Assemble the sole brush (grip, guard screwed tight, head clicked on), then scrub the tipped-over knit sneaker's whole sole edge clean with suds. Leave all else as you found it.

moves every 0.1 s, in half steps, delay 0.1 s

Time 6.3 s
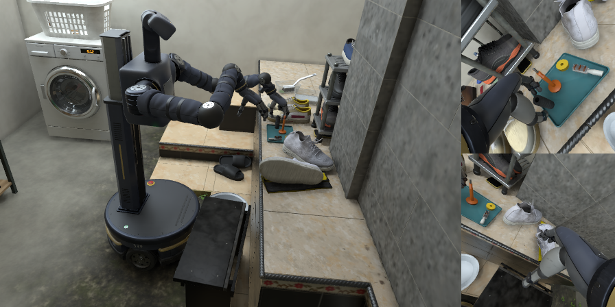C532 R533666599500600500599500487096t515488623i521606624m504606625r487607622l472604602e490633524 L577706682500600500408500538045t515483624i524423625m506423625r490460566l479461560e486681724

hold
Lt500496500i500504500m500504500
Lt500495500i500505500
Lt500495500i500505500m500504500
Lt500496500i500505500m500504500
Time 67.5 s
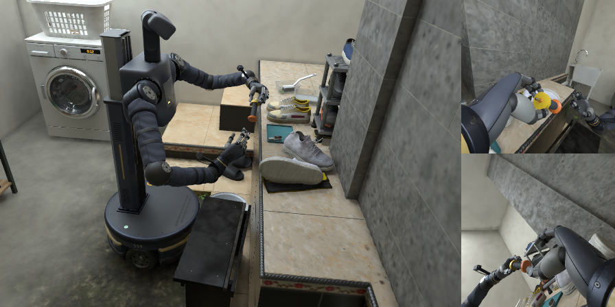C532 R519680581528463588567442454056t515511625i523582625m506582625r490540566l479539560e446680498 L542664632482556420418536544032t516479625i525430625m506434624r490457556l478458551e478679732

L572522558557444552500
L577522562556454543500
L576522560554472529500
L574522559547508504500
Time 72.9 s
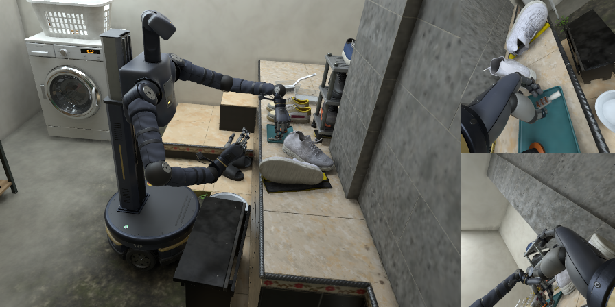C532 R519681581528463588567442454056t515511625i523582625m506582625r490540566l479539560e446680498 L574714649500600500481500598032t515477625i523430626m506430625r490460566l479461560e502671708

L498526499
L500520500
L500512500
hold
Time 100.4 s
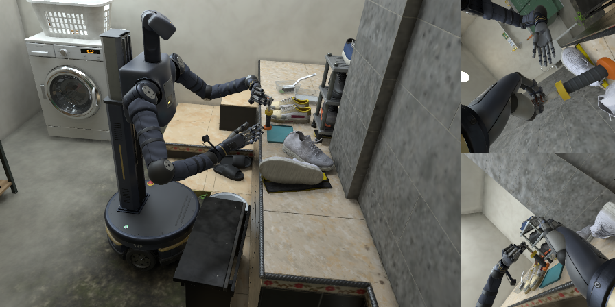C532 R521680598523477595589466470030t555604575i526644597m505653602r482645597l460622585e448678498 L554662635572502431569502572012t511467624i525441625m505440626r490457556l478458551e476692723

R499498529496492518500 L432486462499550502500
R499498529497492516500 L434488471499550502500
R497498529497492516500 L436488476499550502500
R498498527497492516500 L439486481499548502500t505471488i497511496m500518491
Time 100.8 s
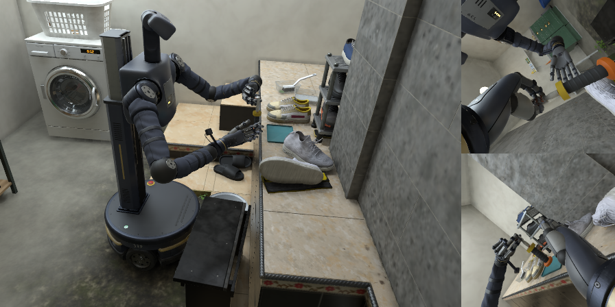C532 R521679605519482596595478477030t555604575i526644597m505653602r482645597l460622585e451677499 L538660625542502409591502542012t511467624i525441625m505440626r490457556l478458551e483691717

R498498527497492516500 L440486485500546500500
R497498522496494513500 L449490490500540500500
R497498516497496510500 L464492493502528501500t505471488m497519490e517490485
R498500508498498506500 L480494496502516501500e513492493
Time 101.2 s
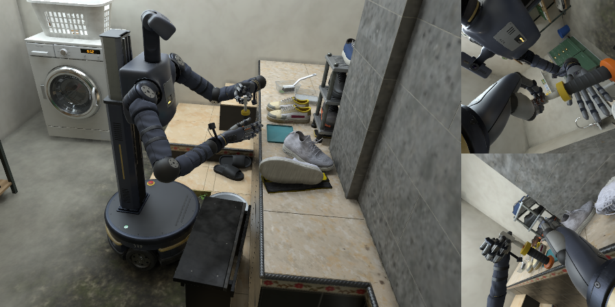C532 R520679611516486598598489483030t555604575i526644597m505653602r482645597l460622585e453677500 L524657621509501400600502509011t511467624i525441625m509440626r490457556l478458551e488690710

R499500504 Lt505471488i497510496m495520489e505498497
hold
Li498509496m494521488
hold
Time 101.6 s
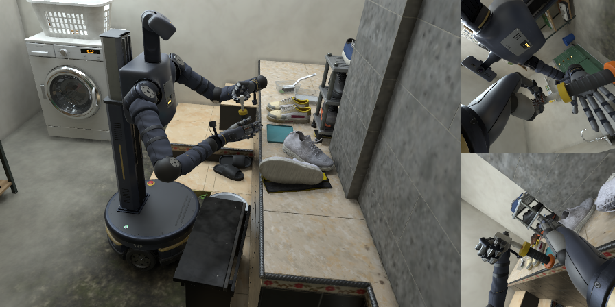C532 R520679612515487598598491484030t555604575i526644597m505653602r482645597l460622585e454677500 L521656621502502400600503502011t511467624i525442625m511440626r490457556l478458551e490689709

hold
Lt506470487m498518491
Lm499517492
R503500505501500496500
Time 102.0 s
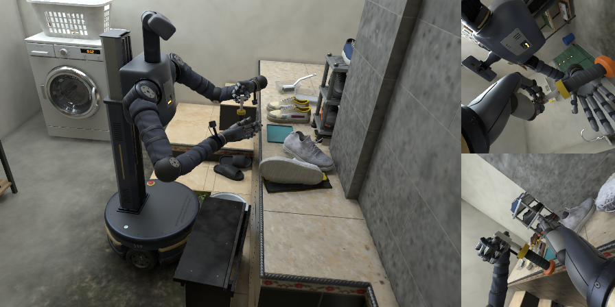C532 R520679612515487598598491484030t555604575i526644597m505653602r482645597l460622585e454677500 L521656621502502400600503502012t512467624i525441625m505440625r490457556l478458551e490689709

R505500516504500489500 Lt504470487m501515493
R506500533503500484500
R504498547504500482500 L500500500
R502496555503500484500 Lt503471488m500517492
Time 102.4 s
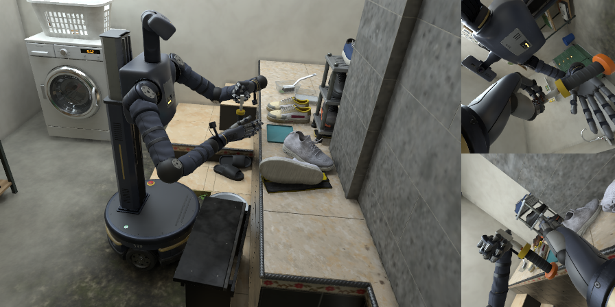C532 R521679615514485598597484484030t555604575i526644597m505653602r482645597l460622585e456680504 L521656621502502400600503502012t513467624i525440625m505440626r490457556l478458551e490689709

R496496551
R493496542501502498500e522514530
R495498530e516508522 Lm498519490
R496498518
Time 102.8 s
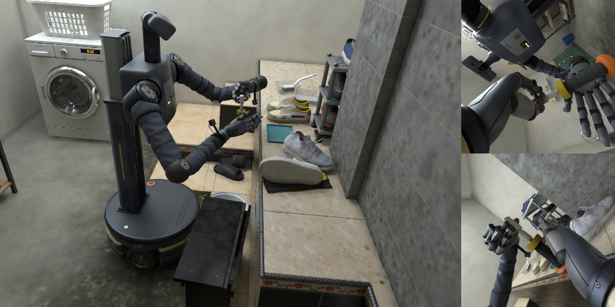C532 R520678626513482597596478483030t555604575i526644597m505653602r482645597l460622585e462686512 L521656621502502400600503502012t512467624i525441625m508440626r490457556l478458551e490689709

R499500510 Lm496520489
R498498506 Li497509497m494521488
hold
Lm497519490
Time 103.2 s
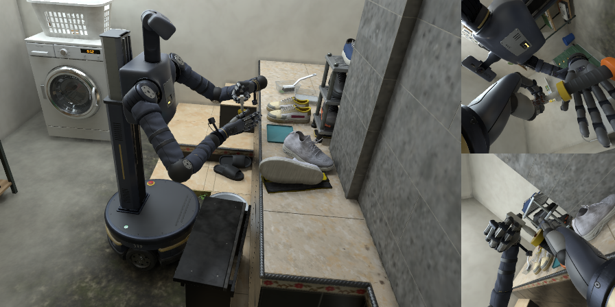C532 R520678629514482597596478483030t555604575i526644597m505653602r482645597l460622585e463687514 L521657621502502400600503502012t512467624i525441625m508440626r490457556l478458551e490689709

Li498511496m499517492
Lm497518491
Lm495521489
Li498510497m499518491
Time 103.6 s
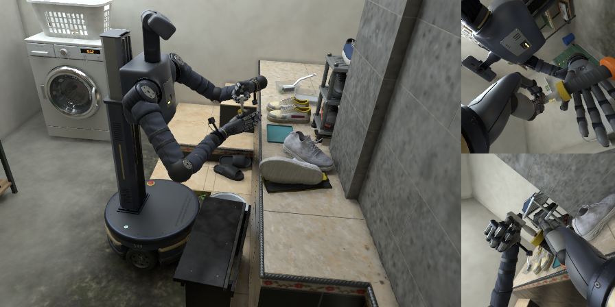C532 R520678629513482597596478483030t555604575i526644597m505653602r482645597l460622585e463687514 L521657621502502400600503502012t511467624i525441625m506440626r490457556l478458551e490689709

Lt505470487i498511496m503511495
hold
Lt504470487m501514493
Lt504471488i497511496m500517492
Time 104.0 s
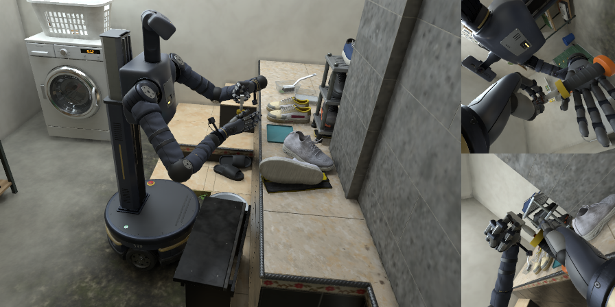C532 R520678629513482597596478483030t555604575i526644597m505653602r482645597l460622585e463687514 L521656621502502400600503502012t512467624i525440625m505439626r490457556l478458551e490689709

hold
hold
hold
hold
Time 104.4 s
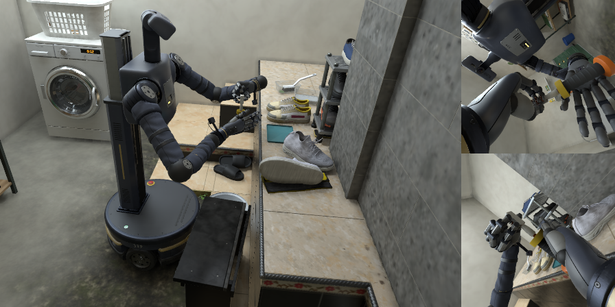C532 R520678629513482597596478483030t555604575i526644597m505653602r482645597l460622585e463687514 L521656621502502400600503502012t511467624i525440625m504440626r490457556l478458551e490689709

R497500501499500504500
R493500502498500508500
R491498501495500509500
R489498501494500513500
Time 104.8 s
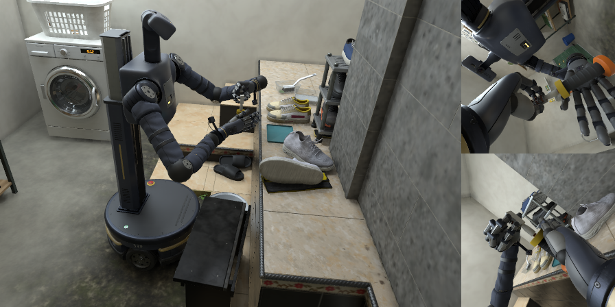C532 R519678629514483598597480483030t555604575i526644597m505653602r482645597l460622585e463686514 L521657621502502400600503502012t511467624i525440625m504440626r490457556l478458551e490689709

R489498501494500511500
R491498501496498507500t499501500
Lt503472488m501516492
R500500500499500502500t500500499
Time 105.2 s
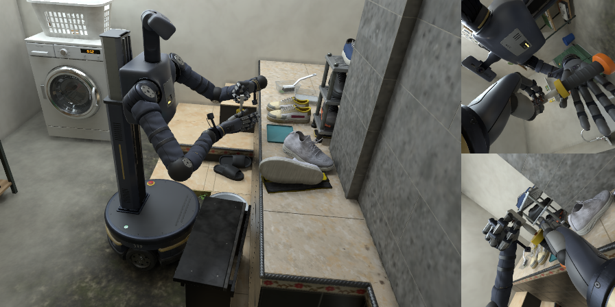C532 R517678629515488598598487484030t555604575i526644597m505653602r482645597l460622585e464684512 L521656621502502400600503502012t511467624i525440625m504440626r490457556l478458551e490689709

R500500500
Rt501500500
hold
Rt499500501i500499501
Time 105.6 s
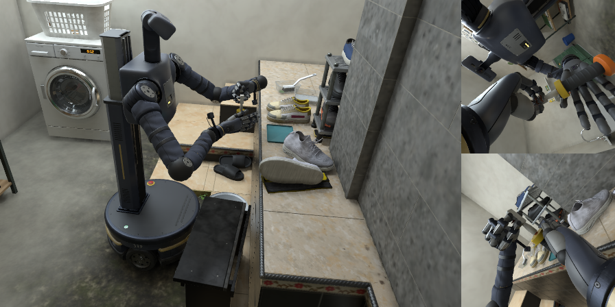C532 R517678629515489598598488484029t555604574i526644597m505653602r482645597l460622585e464683512 L521657621502502400600503502012t511467624i525440625m504440626r490457556l478458551e490689709

Rt501499501i500491508m500497504r500499501
Ri498470516m500479515r501489509l501497503
Rt503497503i497451511m500456516r503466517l503482512
Rt507494504i497453501m500444507r504446511l506464512
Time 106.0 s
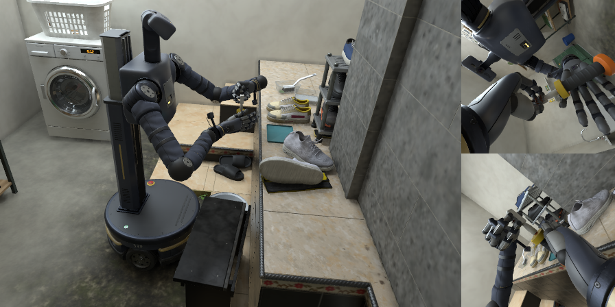C532 R517678629515489598598488484021t556604575i526632606m505647608r482642600l460622586e464683512 L521657621502502400600503502012t511467624i525440625m504440626r490457556l478458551e490689709

Rt506495503i499468492m500456495r503453500l506458503
Rm500476493r502471494l504468496
Rt502497502l502484495
Rt502498500r500494497
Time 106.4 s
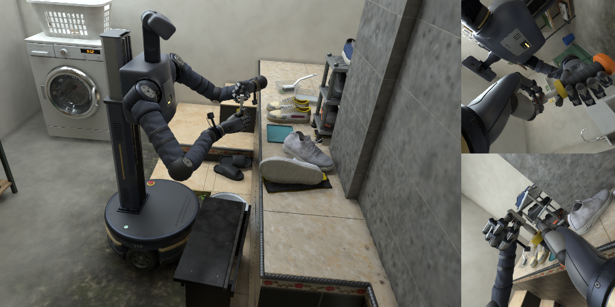C532 R517678629515489598598488484000t562599578i523582605m505587612r486585609l467577594e464684512 L521656621502502400600503502012t511467624i525440625m504440626r490457556l478458551e490689709

Rt501497502i500499500m500499499l501495498
Rt502497502r500498498l501495497 L500500500498500499500
Rt501497503l501495497 Lt502472489i498513495
Rm500497499r500497499
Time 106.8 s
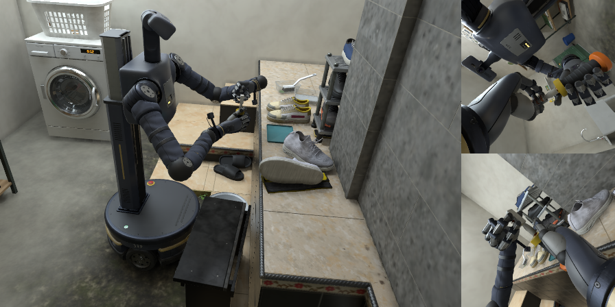C532 R517678629515488598598488484000t564595579i523580605m505584611r487579606l468569592e464684512 L521656621502502400600503502012t511467624i525439626m504440626r490457556l478458551e490689709

Rt499501500m500485492r501486492l500501500
hold
Rm500487491r501488491
Rm500489490r500490490
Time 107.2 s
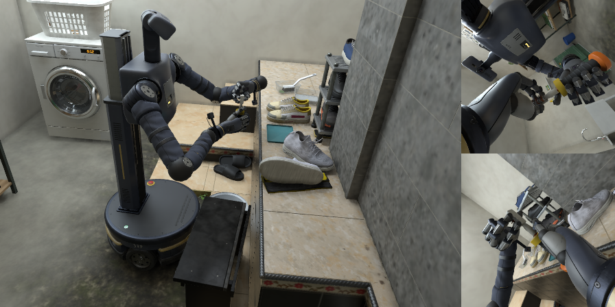C532 R517678629515488598598488484000t565595580i523580605m505572604r488567599l468569591e464684512 L521656621502501400600503502012t511467624i526440625m504440626r490457556l478458551e490689709

Rm500490490r500500501
Ri500494496m500498499r500498498l500495497
Ri500493495m500498498r500498498l500495496
Ri500493495m500497497r500497497l501495497
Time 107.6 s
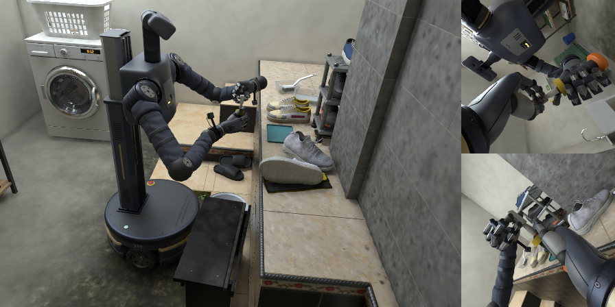C532 R517678629515488598598488484000t566595579i523579604m505562596r488562596l468568590e464684512 L521657621502501400600503502012t512467624i526439625m504440626r490457556l478458551e490689709

Ri500493497r500497497l501496498
Ri500494497m500497496r500497497l501496498
Ri500493496m500496496r500497496l500496498 Lt500472488i497513495
Ri500493496m500496495r500497496l500496497
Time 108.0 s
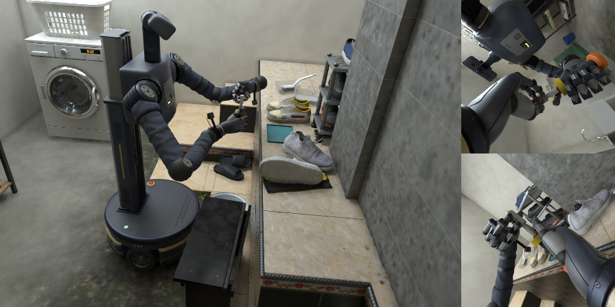C532 R517678629515488598598488484000t567594579i522572600m505560595r488558592l469561586e464684512 L521656621502501400600503502012t512467624i526439626m504440626r490457556l478458551e490689709

Ri500493496r500497496
Ri500494496m501497495r500497496l501497498
Rm501497496
Ri501496497m500497496r501498497l500499499
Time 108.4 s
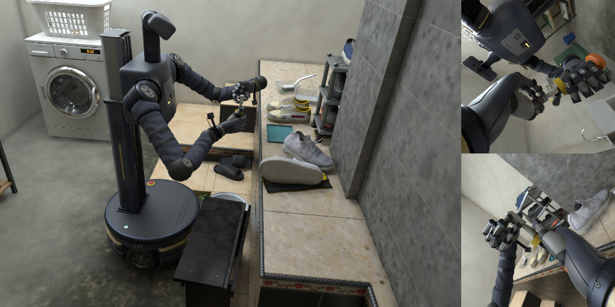C532 R517678629515488598598488484000t568594578i522567597m505557592r487555588l470557583e464684512 L521657621502501400600503502012t512466624i526439626m504440626r490457556l478458551e490689709

Ri500496497m499497496r501498497l500498499
Lt499473489
Ri500496497m500497496r500498497l500499499
Rr500498497l500499499
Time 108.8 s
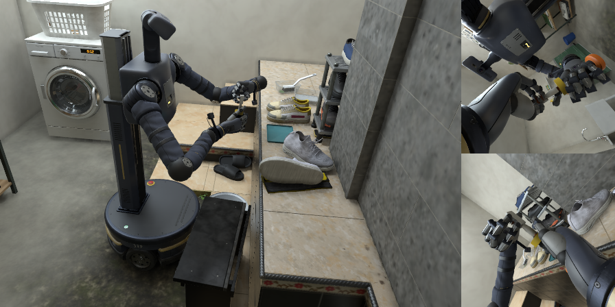C532 R517678629515488598598488484000t569594578i522565596m505555591r488553586l470555582e464684512 L521656621502501400600503502012t512466624i526438626m504440626r490457556l478458551e490689709

Ri500496497l500499499 Lt498483494i498509497m501509496
Rm500497496r500498497l500499499 Lt500497499i500502499m500502499
Ri500496497l500499499 Lt500501500i500499500m500499500
Rr500498497l500499499 Lt499503500i500498500m499498500
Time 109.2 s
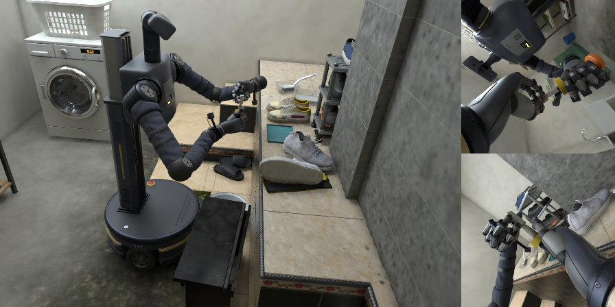C532 R517678629515488598598488484000t569594577i522563595m505553590r488551585l470554581e464684512 L521656621502501400600503502013t513467624i526437626m504439626r490457556l478458551e490689709

Ri500496497m500498496r500498497l501499499 Lt499503500i500497500m499497500
Rm500498496r500498497l501499499 L499500497t500506500i500495500m500493500r500501501l500501501
Rl500499499 Lt501510500i499491499m501490499r500500503l500500503
Lt502508500i498494499m502492499r500501504l500501503
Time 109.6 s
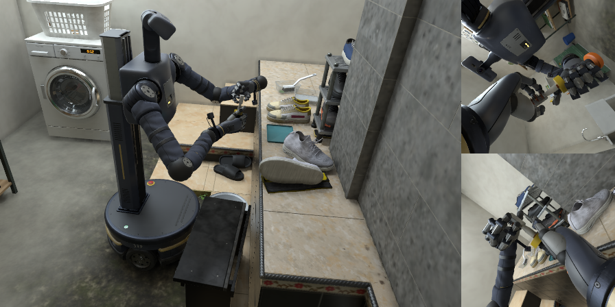C532 R517678630515488598598488484000t569595577i522560595m505551589r488549584l471552579e464684512 L521656621502501400600503502021t512471624i526433626m503435626r490457556l478458551e490689709

Ri501497497m500498497r500499498l500499499 Lm502496499r500501503l501503504
Lm502499500r500503504l501502505
L499498502t501506500i499494500m501494500r500502504l500500503
Ri500497497m500499496r500499497l500499499 L499496508t501507500i499493500m501493500r500502503l500499503
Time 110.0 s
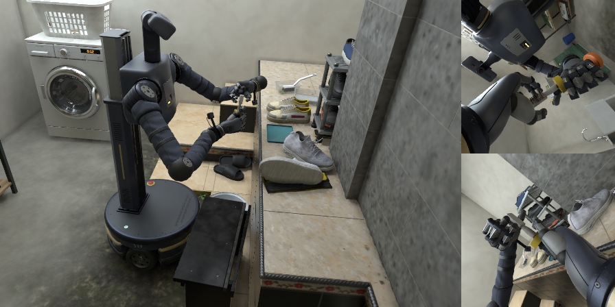C532 R517678630515488598598488484000t569594577i522559595m505550589r488549584l471551578e464684512 L521656621502501400600503502036t514479624i524427625m505428625r490459561l479461556e490689709

Rm500499496 L500494521r500500502l500500502
L498492533r500500502
Ri500497497m500499496r500499497l500499499 L497488541
L498486546r500499501
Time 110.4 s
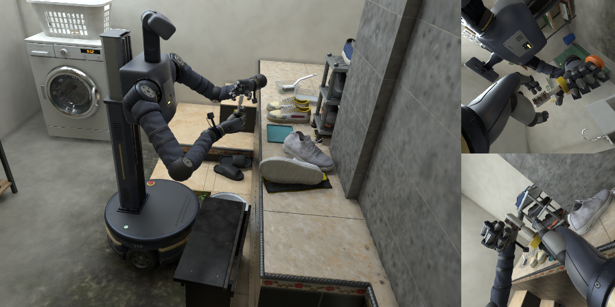C532 R517678629515488598598488484000t569594577i522558595m505549589r488548584l471550577e464684512 L521655625502501400600503502049t515485624i523421625m506421625r490461565l478461559e489689712

Rm500499496 L499488542e493486529
Rm500499496r500499497l500499499 L499492529e495490522
L501494517
Rm500499496 L500498506
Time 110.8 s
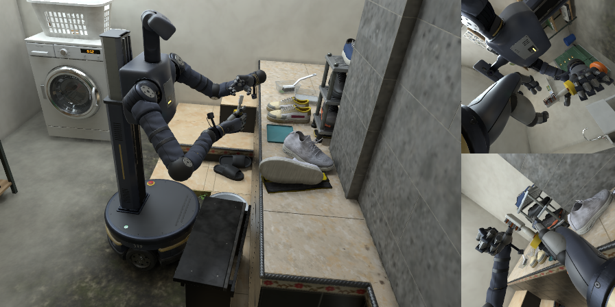C532 R517678630515488598598488484000t569595577i522557595m505548588r488547583l470550577e464684512 L521653634502501400600503502050t515485624i523421625m506421625r490460566l478461560e487687717

hold
Ri500497497m500499496r500499497
hold
hold
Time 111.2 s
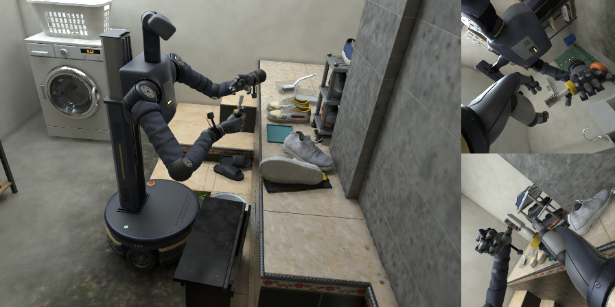C532 R517678629515488598598488484000t569595577i522557594m505548588r488547583l470549576e464684512 L521653634502501400600503502050t515486624i523421625m506421625r490460566l478461560e487687717

Ri500497496m500499496r500499497 B500500502
B500500505
B500500508
Rr500499497l501499499 B500500510
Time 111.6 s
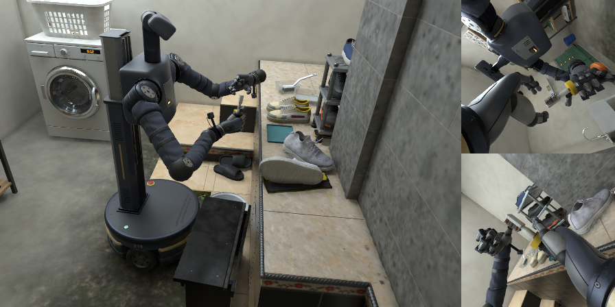C532 R517678630514488598598488484000t568595578i521556594m505547588r488546583l470549576e464684512 L521653635503501400600503503050t515486624i523421625m506421625r490460566l478461560e486687718

B500500512
B500500514
Rm500499495 B500500515
Rr500499497l500499499 B500500516
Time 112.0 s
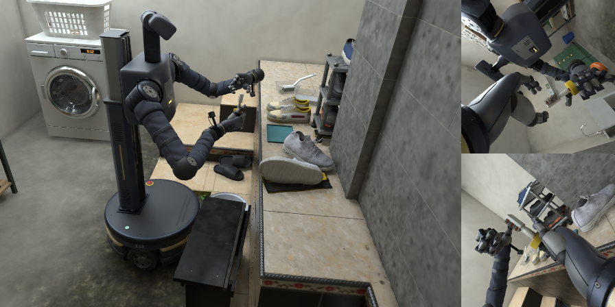C532 R517678634511488599599488488000t568595578i521556594m505547588r488546582l471548576e468684514 L520653639506501400600503506050t515486624i523421625m506421625r490460566l478461560e483687721

B500500517
B500500517
B500500516
B500500515
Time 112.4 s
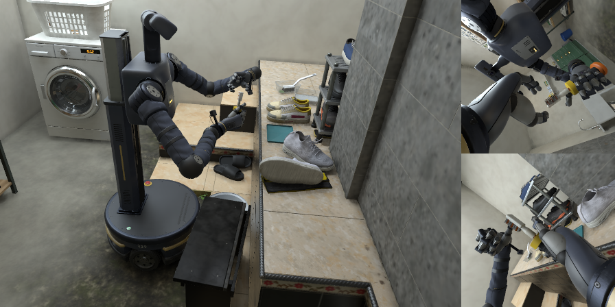C532 R516678639506488599599488493000t567595577i521555594m505546587r488545582l471548576e474684517 L519653645511501401599503511050t515486624i523421625m506421625r490460566l478461560e478687724

B500500514
B500500513
B500500511
B500500508
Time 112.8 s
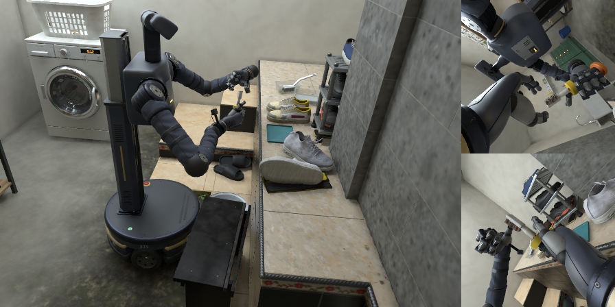C532 R515678644501488599599488497000t567595577i521555594m505546587r488545582l471548576e478684520 L518653649516501401599503516050t515486624i523421625m506421625r490460566l478461560e473687727

B500500506
hold
B500500502
B500500502
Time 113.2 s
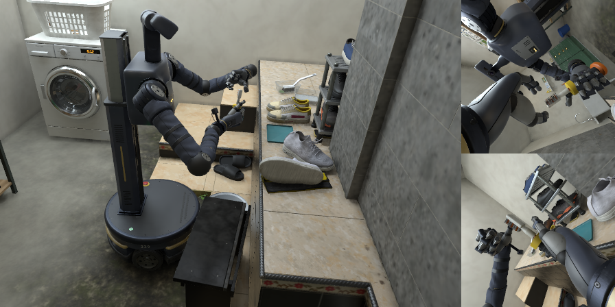C532 R515678646499488599599488499000t567595577i521555594m505546587r488545582l471548576e480684522 L518653652518501402598503518050t515486624i523421625m506421625r490460566l478461560e471687728

B500500505
B500500507
B500500510
B500500512
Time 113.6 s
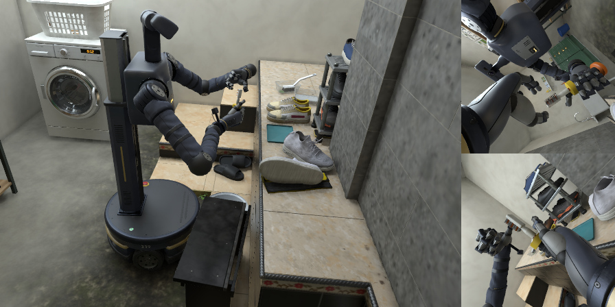C532 R514678648498488599599488500000t567595577i521555594m505546587r488545582l471548576e482684523 L518653653519501402598503519050t515486624i523421625m506421625r490460566l478461560e470687729

B500500514
B500500515
B500500516
B500500517
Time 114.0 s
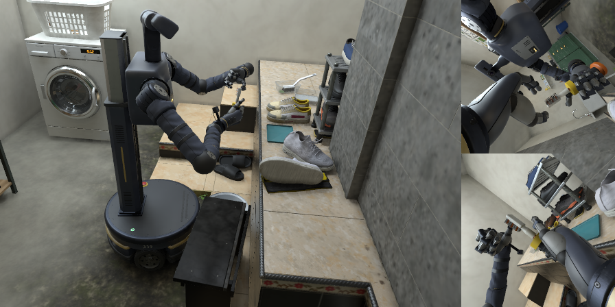C532 R513678652494488599599488504000t567595577i521555594m505546587r488545582l471548576e486684526 L516653657523501403597503523050t515486624i523421625m506421625r490460566l478461560e466687732

B500500517
B500500516
B500500515
B500500514
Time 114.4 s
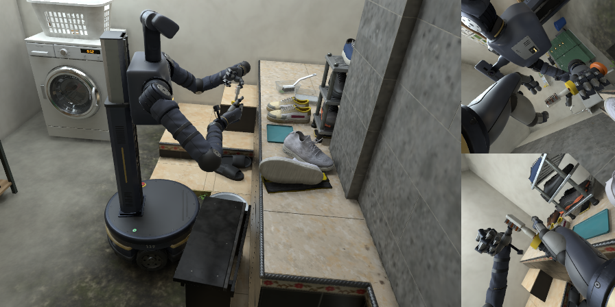C532 R512678657489488599599488509000t567595577i521555594m505546587r488545582l471548576e490684530 L514653663528501404596503528050t515486624i523421625m506421625r490460566l478461560e460687734

B500500512
B500500510
B500500508
B500500506
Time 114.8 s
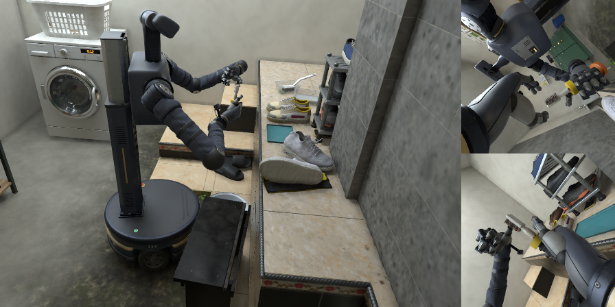C532 R510678661485488598598488513000t567595577i521555594m505546587r488545582l471548576e494684533 L513653667531501405595503531050t515486624i523421625m506421625r490460566l478461560e456687736

hold
B500500502
B500500503
B500500505
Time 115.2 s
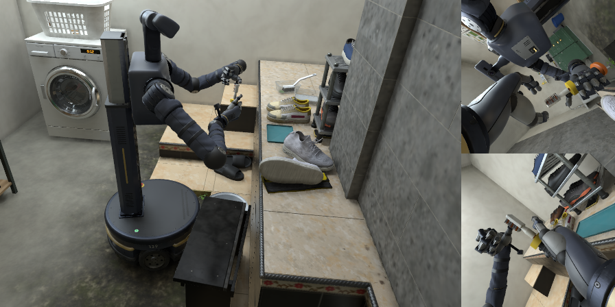C532 R510678662484488598598488514000t567595577i521555594m505546587r488545582l471548576e495684534 L512653668533501405595503533050t515486624i523421625m506421625r490460566l478461560e454687737

B500500507
B500500510
B500500512
B500500514
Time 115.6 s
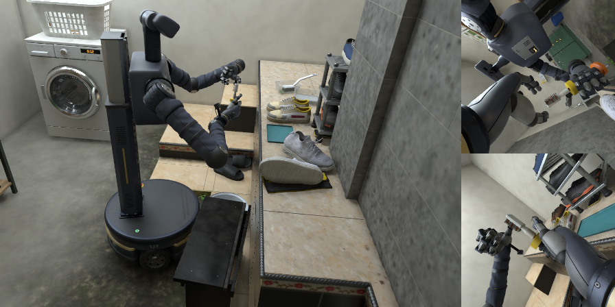C532 R509678664482488598598488516000t567595577i521555594m505546587r488545582l471548576e497684536 L511653670535501406594503535050t515486624i523421625m506421625r490460566l478461560e452687738

B500500515
B500500516
B500500517
B500500517
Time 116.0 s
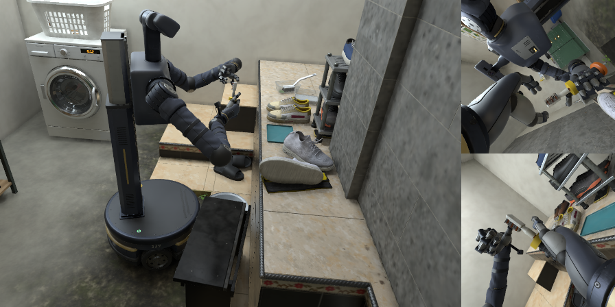C532 R507678669478488597597488521000t567595577i521555594m505546587r488545582l471548576e501684540 L509653675539501408592503539050t515486624i523421625m506421625r490460566l478461560e447687740

B500500516
B500500515
B500500514
B500500512
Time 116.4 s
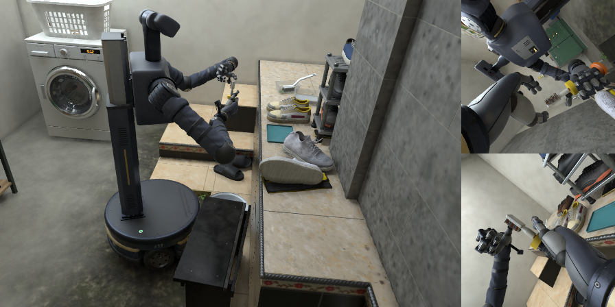C532 R505678674473488596596488526000t567595577i521555594m505546587r488545582l471548576e505684545 L506653680543501410590503543050t515486624i523421625m506421625r490460566l478461560e441687742

B500500510
B500500508
B500500506
hold
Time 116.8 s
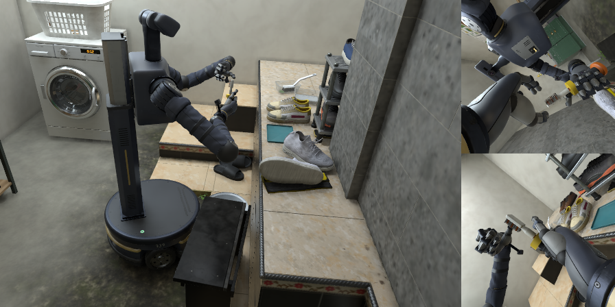C532 R503678677470488595595488529000t567595577i521555594m505546587r488545582l471548576e507684548 L504653683546501411589503546050t515486624i523421625m506421625r490460566l478461560e437687742

B500500501
B500500502
B500500505
B500500508
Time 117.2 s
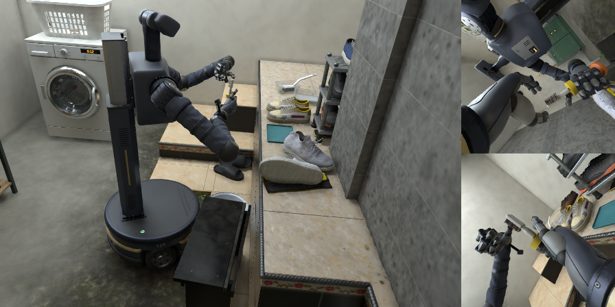C532 R503678678469488594595488529000t567595577i521555594m505546587r488545582l471548576e508684549 L504653684547501412588503547050t515486624i523421625m506421625r490460566l478461560e436687743

B500500511
B500500513
B500500514
B500500515
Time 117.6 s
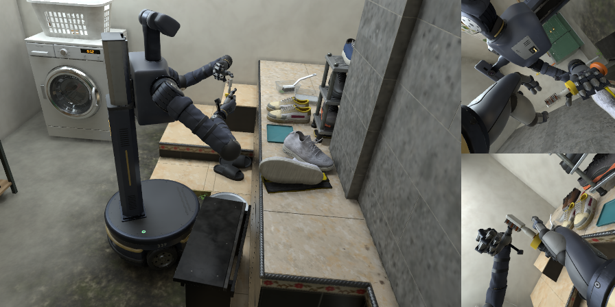C532 R501678680466488593594488532000t567595577i521555594m505546587r488545582l471548576e510684552 L502653687549501413587503550050t515486624i523421625m506421625r490460566l478461560e433687744

B500500516
B500500517
B500500517
B500500516
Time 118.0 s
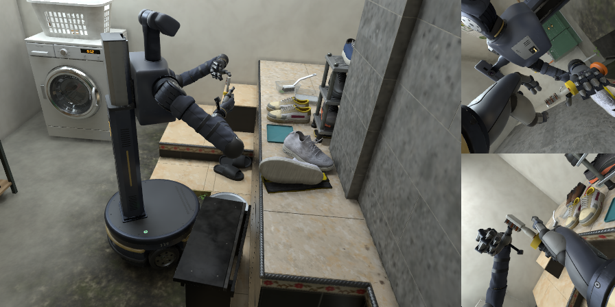C532 R498678685462488592592488537000t567595577i521555594m505546587r488545582l471548576e513684557 L499653691554501416584503554050t515486624i523421625m506421625r490460566l478461560e427687745

B500500515
B500500514
B500500512
B500500510
